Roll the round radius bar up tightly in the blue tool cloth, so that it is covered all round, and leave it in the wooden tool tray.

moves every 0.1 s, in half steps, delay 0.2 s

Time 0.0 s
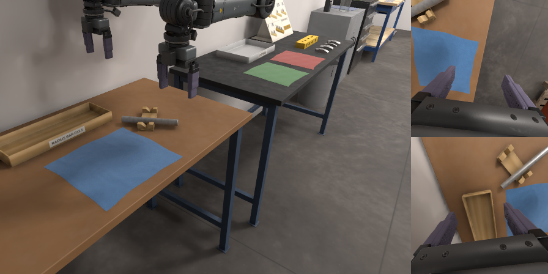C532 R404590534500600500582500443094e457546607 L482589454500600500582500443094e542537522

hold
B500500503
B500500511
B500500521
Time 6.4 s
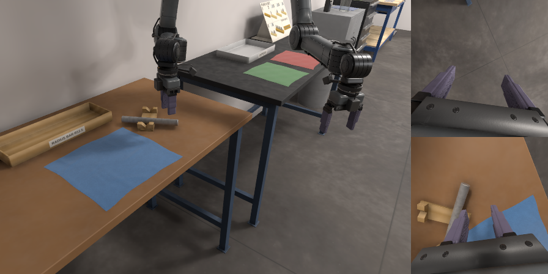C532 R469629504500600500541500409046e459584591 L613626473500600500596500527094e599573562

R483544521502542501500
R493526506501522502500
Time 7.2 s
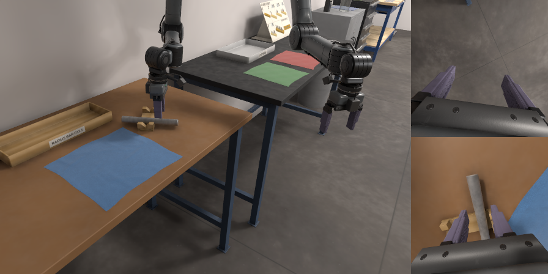C532 R461639514500600500494500400046e466582601 L613626472500600500596500527094e599573562

R500538500
R500528500
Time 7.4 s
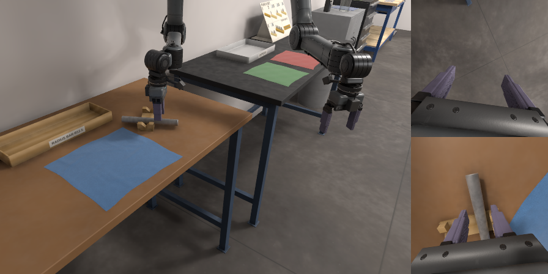C532 R460643515500600500494500400046e470583601 L613626472500600500596500527094e599573562

R500518500
hold
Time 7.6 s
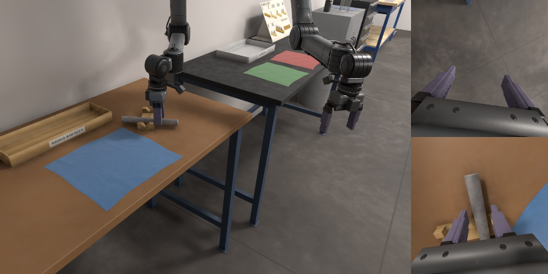C532 R460648515500600500494500400046e474583600 L613626473500600500596500527094e599573562

hold
R500500500500500500460
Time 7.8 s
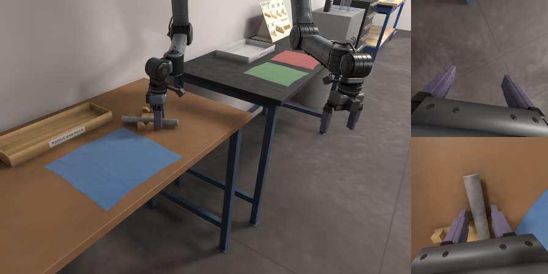C532 R460650515500600500494500400046e476583599 L613626473500600500596500527094e599573562

R500500500500500500460
R500502500500500500460
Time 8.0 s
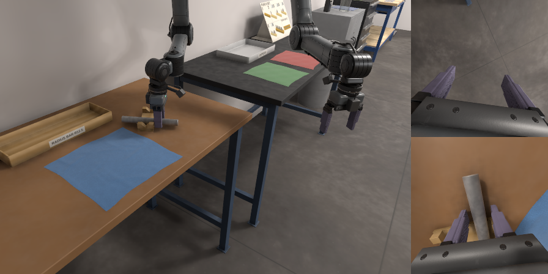C532 R460650515500600500494500400046e476583599 L613626472500600500596500527094e599573562

hold
R500500500500500500460
R500500500500500500472
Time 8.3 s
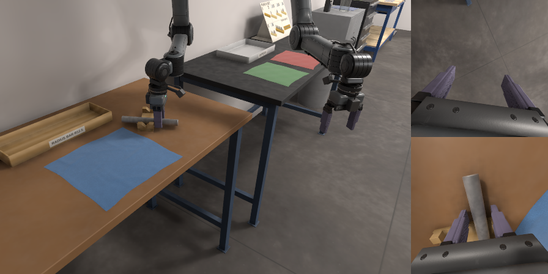C532 R460650515500600500494500400043e477583599 L613626473500600500596500527094e599573562

hold
hold
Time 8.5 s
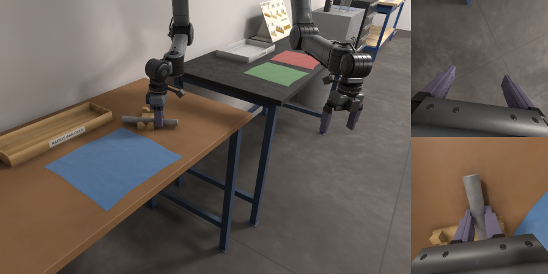C532 R460650515500600500494500400025e477583599 L613626473500600500596500527094e599573562

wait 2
R500484500
R500466500
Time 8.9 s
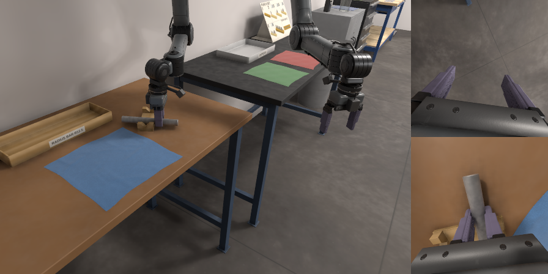C532 R460650515500600500494500400025e477583599 L613626472500600500596500527094e599573562

R497450497
R495444497499500502500
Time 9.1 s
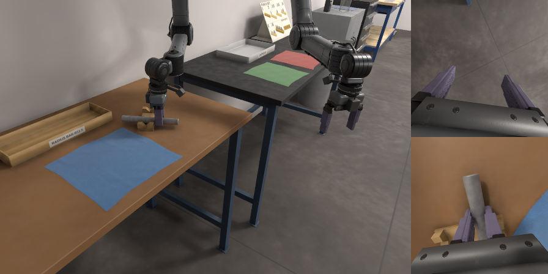C532 R460648515501600501494501400025e476583599 L613626473500600500596500527094e599573562

R498460499
hold
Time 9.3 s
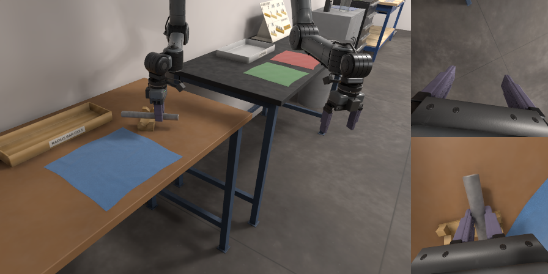C532 R460643515501600500494500400025e472583600 L613626473500600500596500527094e599573562

hold
hold
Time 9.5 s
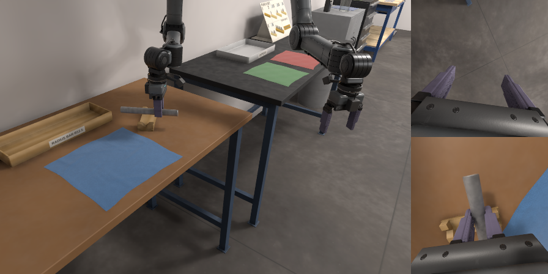C532 R460640515501600500494500400025e468582601 L613626473500600500596500527094e599573562

hold
R498496499501500504500
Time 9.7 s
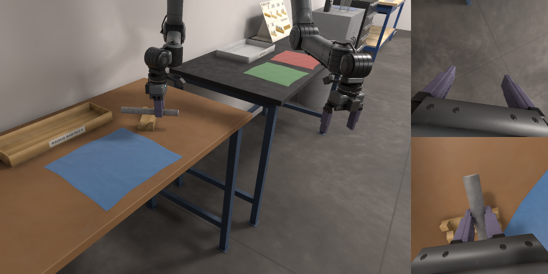C532 R461640515501600500494500400025e468582601 L613626473500600500596500527094e599573562

R495490489501496504500
R490482472501486502500
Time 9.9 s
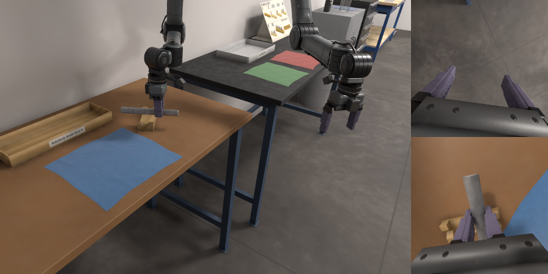C532 R460640515501600500494500400025e468582601 L613626473500600500596500527094e599573562

R484480448499474502500
R478482427499466502500
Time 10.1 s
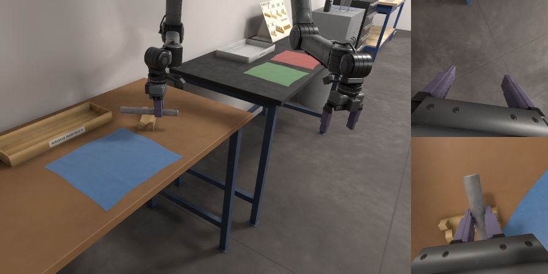C532 R460639513500600500497500400025e466583600 L613626473500600500596500527094e599573562

R477484413501462502500
R475488405499458504500
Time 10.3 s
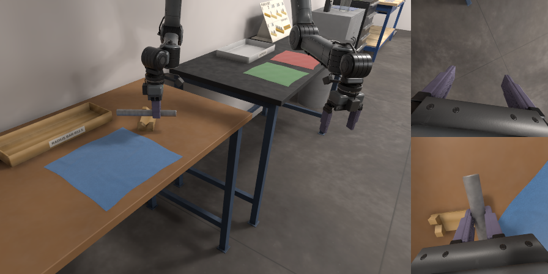C532 R458638507500600500508500400025e465584596 L613626473500600500596500527094e599573562

R474490403499456504500
R474494403499456502500
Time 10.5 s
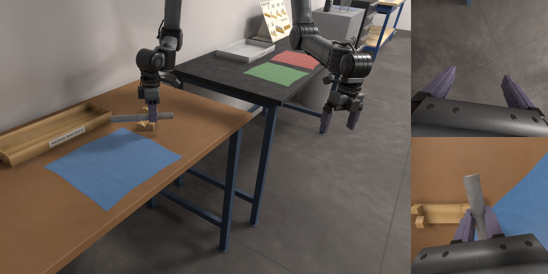C532 R456637497500600501524500403025e466586586 L613626473500600500596500527094e599573562

R472496402499458502500
R472500402499458502500
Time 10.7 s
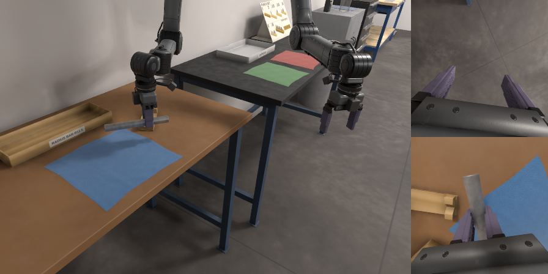C532 R453637487500600501541501409025e466586576 L613626473500600500596500527094e599573562

R475504405499458502500
R477510413497460503500
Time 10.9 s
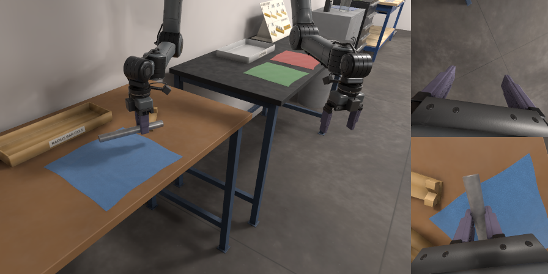C532 R450637476500600501555501417025e467586566 L613626473500600500596500527094e599573562

R481516430497466503500
R486522454497474503500
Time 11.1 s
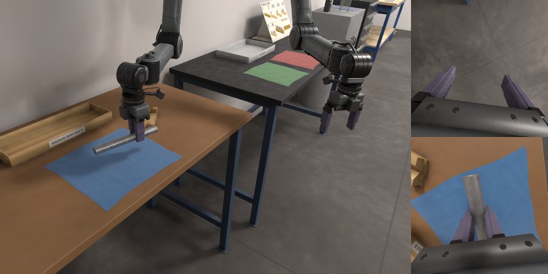C532 R447639466500600501568501427025e467584555 L613626473500600500596500527094e599573562

R491518475497484503500
R497506490
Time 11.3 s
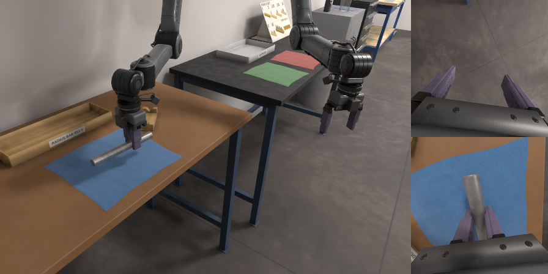C532 R446641459500600501577501436025e467582547 L613626473500600500596500527094e599573562

hold
hold
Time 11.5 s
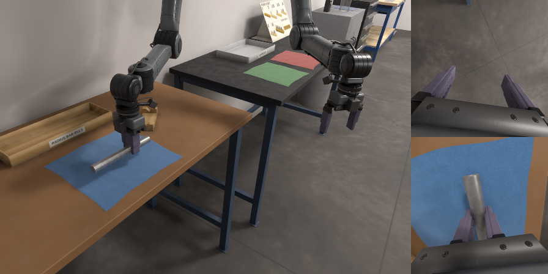C532 R445644457500600501580501440025e466581544 L613626473500600500596500527094e599573562

R499496498498500501500
hold
hold
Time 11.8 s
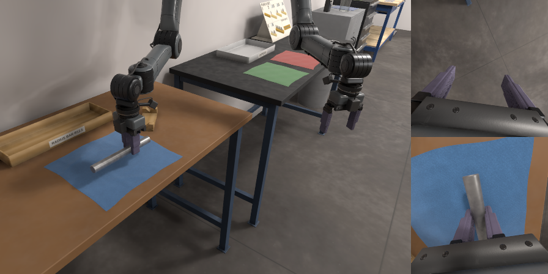C532 R445644457500600501580501440025e466581544 L613626473500600500596500527094e599573562

hold
R497494497
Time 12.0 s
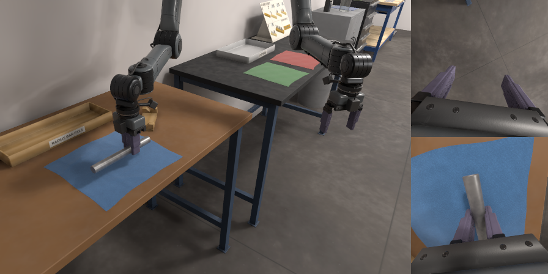C532 R445644457500600501580500440025e467581544 L613626473500600500596500527094e599573562

R495494495
hold
hold
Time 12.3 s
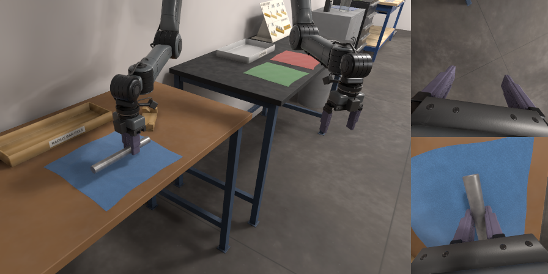C532 R445644457500600501580500440025e467581544 L613626473500600500596500527094e599573562

hold
R499510498
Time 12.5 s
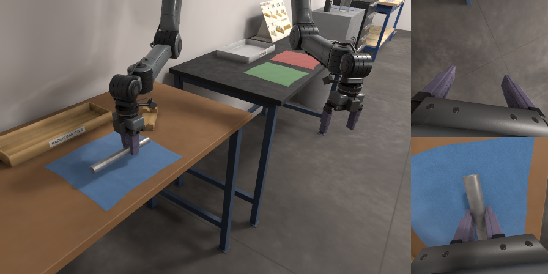C532 R445644457500600501580500440025e466580544 L613626473500600500596500527094e599573562

R499526498
R501530498
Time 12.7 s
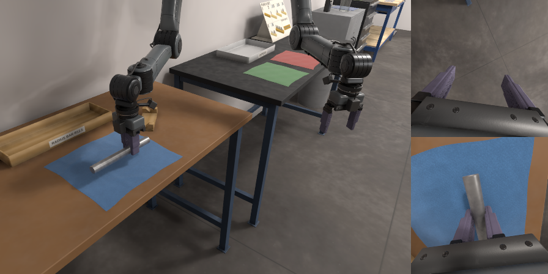C532 R445644457500600500580500440025e466580544 L613626473500600500596500527094e599573562

R501524496
R499512496
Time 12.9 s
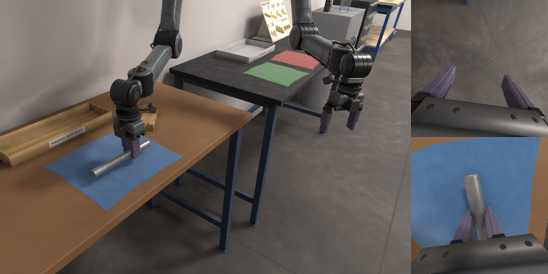C532 R445648457500600501580500440025e467580543 L613626473500600500596500527094e599573562

R499508498498498501514
R499504498
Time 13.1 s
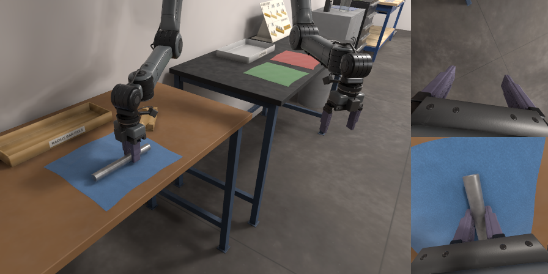C532 R445651457500600501580500440025e467580542 L613626473500600500596500527094e599573562

R500500500500500500500
hold
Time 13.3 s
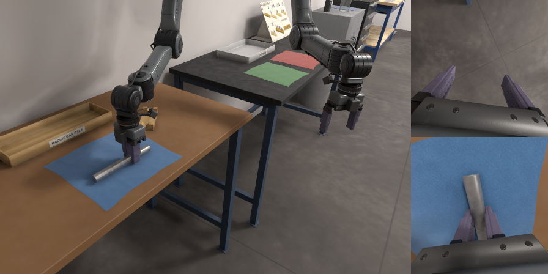C532 R445652456500600500580500440025e467580542 L613626473500600500596500527094e599573562

hold
hold
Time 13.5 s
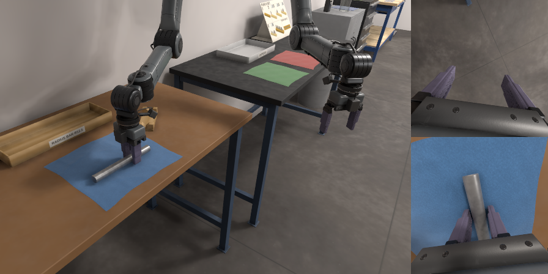C532 R445652456500600500580500440039e467580542 L613626472500600500596500527094e599573562

hold
hold
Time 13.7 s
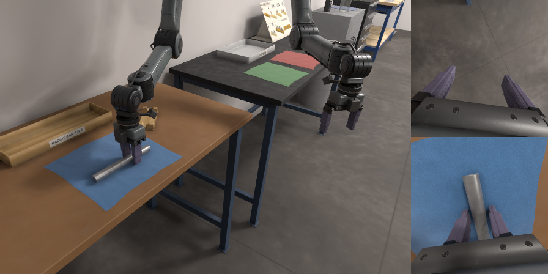C532 R445652456500600500580500440039e467580542 L613626473500600500596500527094e599573562

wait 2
R501500502
R503502503
hold
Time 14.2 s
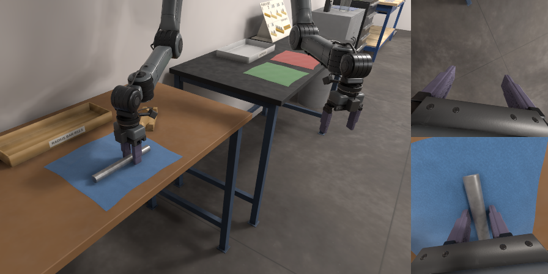C532 R445652457500600500580500440039e467580542 L613626472500600500596500527094e599573562

hold
R500484500
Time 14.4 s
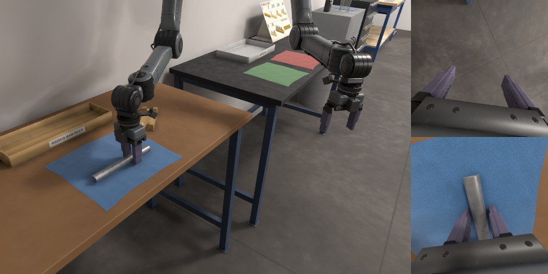C532 R445652457500600500580500440038e467580543 L613626472500600500596500527094e599573562

R502468499
R501460487
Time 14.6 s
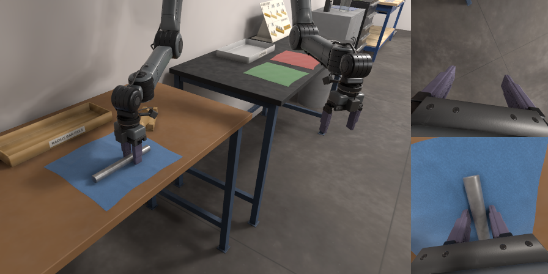C532 R445652457500600500580500440039e467580543 L613626472500600500596500527094e599573562

R505462474
R522474451
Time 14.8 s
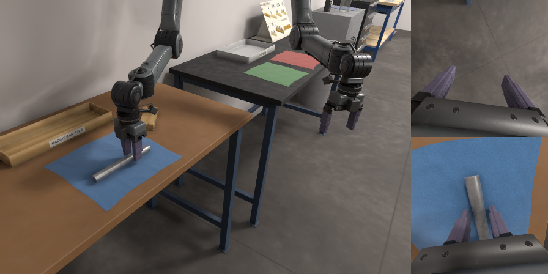C532 R445648457500600500580500440039e467580543 L613626473500600500596500527094e599573562

R538490434
R546508423
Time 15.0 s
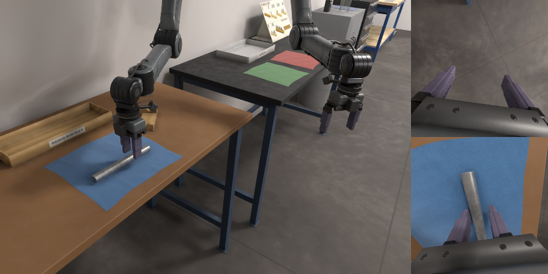C532 R446644453500600500580500440039e467580541 L613626473500600500596500527094e599573562

R545526428
R535536451
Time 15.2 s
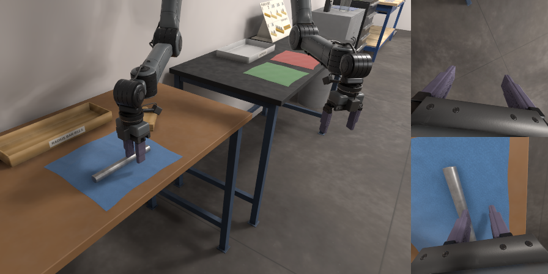C532 R451644445500600500580500440039e467576534 L613626473500600500596500527094e599573562

R520540476
R509532494
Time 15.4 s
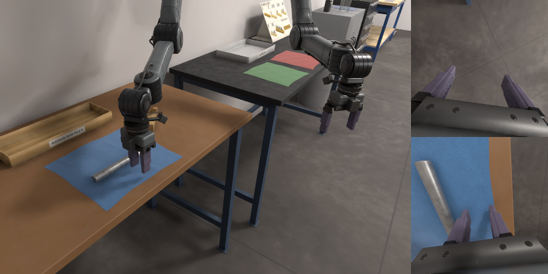C532 R456647437500600501580500440039e469570525 L613626472500600500596500527094e599573562

R504520499
hold
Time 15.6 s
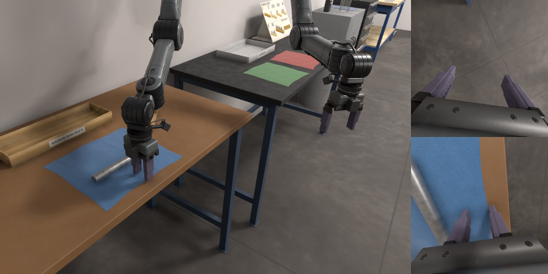C532 R458652436500600501580500440039e470566520 L613626472500600500596500527094e599573562

R501508504 L500500500
hold
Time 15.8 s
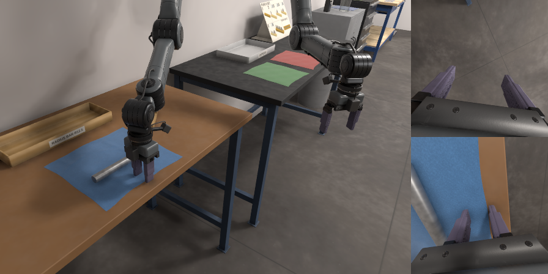C532 R458652435500600500580500440039e470565519 L613626472500600500596500527094e599573562

hold
R499508504499500498490
R496506507
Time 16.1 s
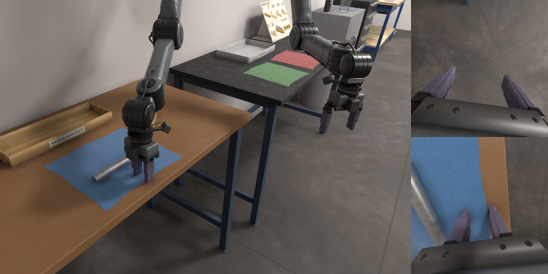C532 R458652435500600500580501440039e470565519 L613626472500600500596500527094e599573562

R492506510500500500481
R493506512
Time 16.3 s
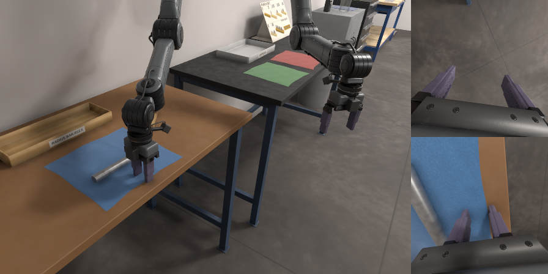C532 R457652435500600500580500440038e470565519 L613626472500600500596500527094e599573562

R492506510500500500475
R494506510
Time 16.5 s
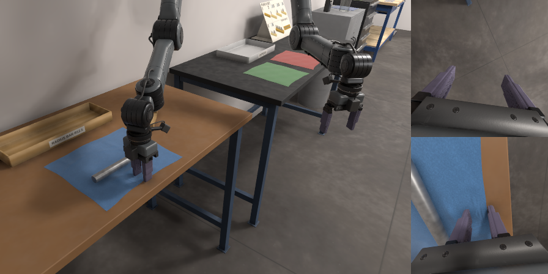C532 R456652436499600500580501440027e469566520 L613626472500600500596500527094e599573562

R496506509499498498495
R492506510
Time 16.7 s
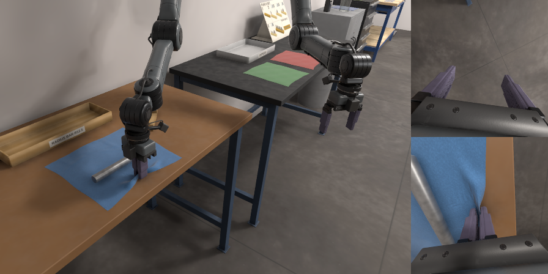C532 R455652437499600500580501440009e469567521 L613626472500600500596500527094e599573562

hold
R498506507
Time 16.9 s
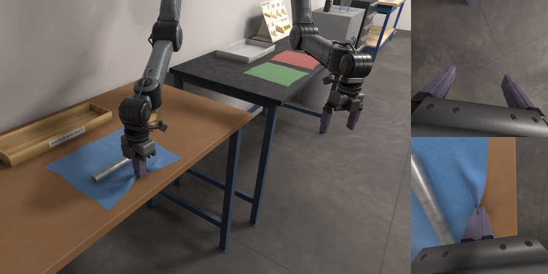C532 R455652437500600500580500440002e469568522 L613626472500600500596500527094e599573562

hold
hold
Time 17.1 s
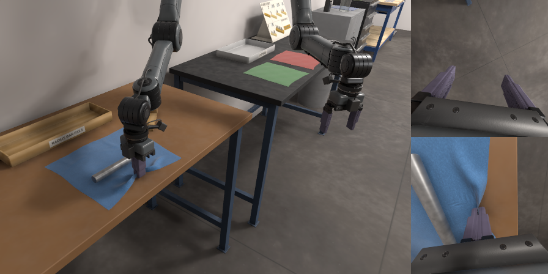C532 R454652438500600500580500440002e469568522 L613626472500600500596500527094e599573562

hold
R492484508
R479464516
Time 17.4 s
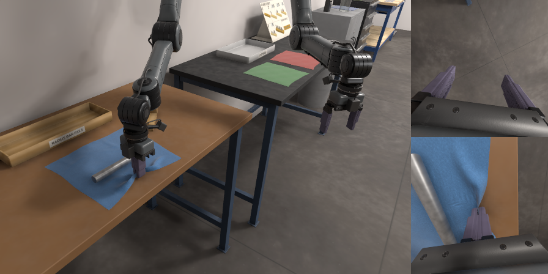C532 R454652438500600500580500440002e468568522 L613626472500600500596500527094e599573562

R469454523
R460452527
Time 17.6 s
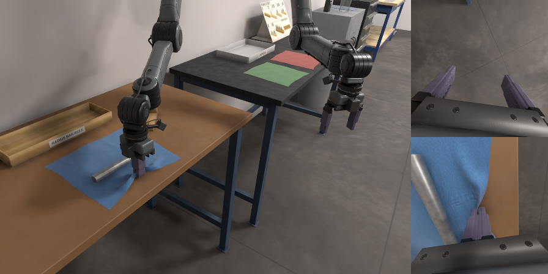C532 R454651438500600500580500440002e468569523 L613626472500600500596500527094e599573562

R453460533
R448474539
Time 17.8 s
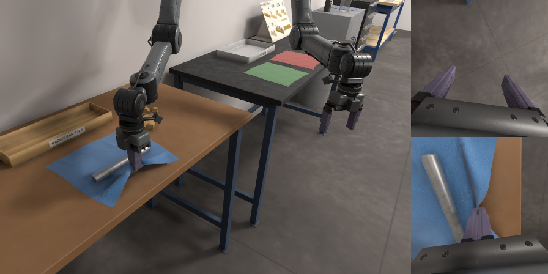C532 R450646441500600500580500440002e467572528 L613626472500600500596500527094e599573562

R448496539
R452514536
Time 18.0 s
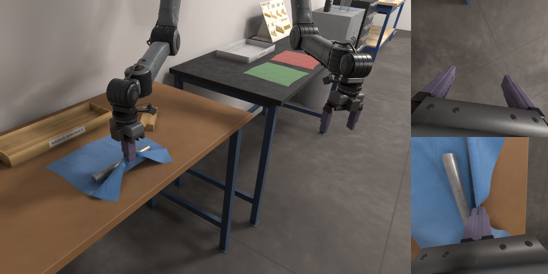C532 R445641444500600500580500440002e465575532 L613626472500600500596500527094e599573562

R462528529
R473540522
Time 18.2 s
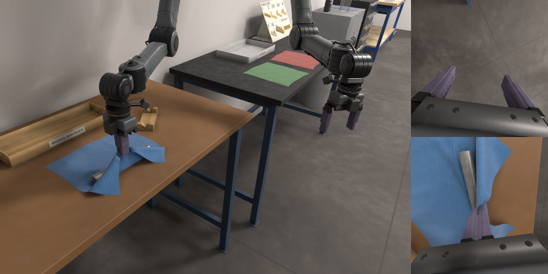C532 R439640449500600500580500440002e464576535 L613626472500600500596500527094e599573562

R486542510
R495536503
